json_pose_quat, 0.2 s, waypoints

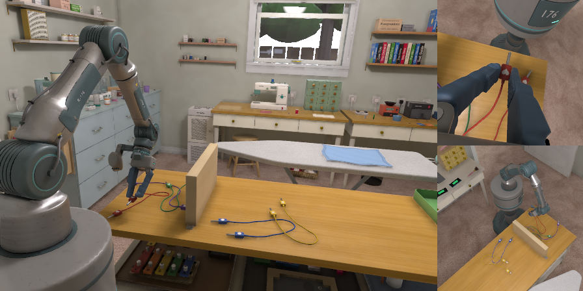R 347 -207 867, -50 26 -82, 46 89 0, 19. Base. Camera -684 -257 1382, 92 -24 -30, -24 -97 4
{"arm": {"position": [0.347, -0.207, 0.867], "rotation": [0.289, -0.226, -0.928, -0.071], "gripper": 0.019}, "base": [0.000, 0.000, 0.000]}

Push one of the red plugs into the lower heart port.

{"arm": {"position": [0.354, -0.229, 0.875], "rotation": [0.296, -0.094, -0.950, -0.031], "gripper": 0.000}, "base": [0.000, 0.000, -0.001]}
